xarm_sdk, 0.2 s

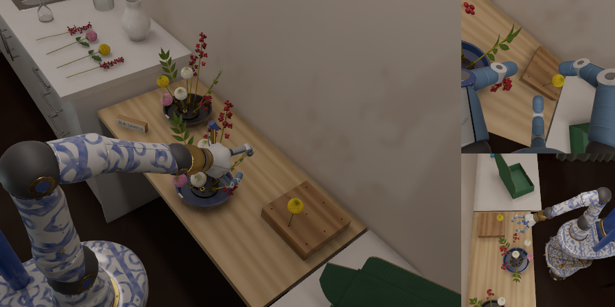R 557 24 1107, 83 4 -56, 12 -99 10, 62, tips 0 -39 141, 33 19 141, -34 20 141. Base. Camera 39 -532 1911, 46 53 -72, 79 -60 6
arm.set_servo_cartesian([557.1, 23.9, 1106.6, 169.9, -55.6, 15.1])
arm.set_gripper_position(368)
arm.move_thumb(0.0, -38.5, 140.7)
arm.move_index(33.4, 19.3, 140.5)
arm.move_middle(-33.9, 19.6, 140.6)
base.move(0.0, 0.0, 0.0)

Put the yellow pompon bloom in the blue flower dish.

arm.set_servo_cartesian([574.2, -14.7, 1068.0, 177.0, -41.2, 8.8])
arm.set_gripper_position(371)
arm.move_thumb(0.0, -38.3, 140.1)
arm.move_index(34.2, 19.9, 140.8)
arm.move_middle(-34.1, 19.7, 140.7)
base.move(0.1, 0.0, 0.0)
